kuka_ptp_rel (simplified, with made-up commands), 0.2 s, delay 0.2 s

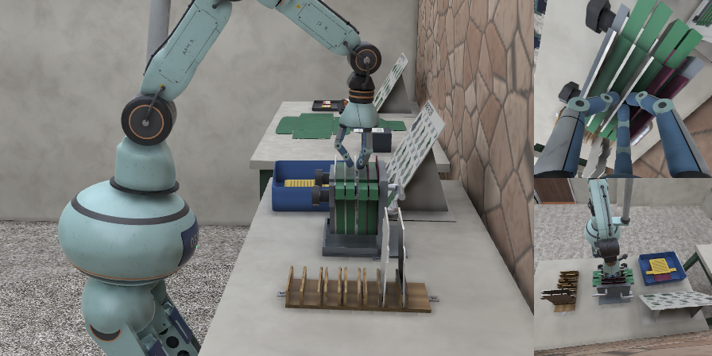R joints -8 20 100 1 54 6, 463 75 1005, -5 3 -100, 100 2 -5, 11, tips 0 -15 146, 11 8 146, -11 7 147. Torso joints 280. Base. Camera 455 -1629 1429, -12 96 -26, 99 12 -1

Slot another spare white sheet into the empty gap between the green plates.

PTP_REL {A1 -0.01, A2 -0.51, A3 -1.50, A4 -0.16, A5 1.52, A6 0.11}
GRIP(16.2)
SET_thumb({thumb_x 0.0, thumb_y -1.5, thumb_z -0.4})
SET_index({index_x 2.6, index_y 1.3, index_z 0.2})
SET_middle({middle_x -3.0, middle_y 1.3, middle_z 0.2})
